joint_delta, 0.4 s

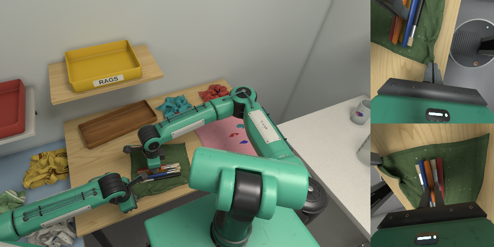R joints 91 12 -96 104 89 -84 13, 473 59 43, 1 0 -100, 98 -18 1, 13. L joints 89 60 -100 144 71 -69 -4, 380 172 34, 17 -24 -96, -98 0 -18, 2. Torso joints 626. Base. Camera -68 157 921, 61 -27 -74, -39 -92 1

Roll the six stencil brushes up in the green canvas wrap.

R499502501502497503500515 L500500500500500500500501 B500500500
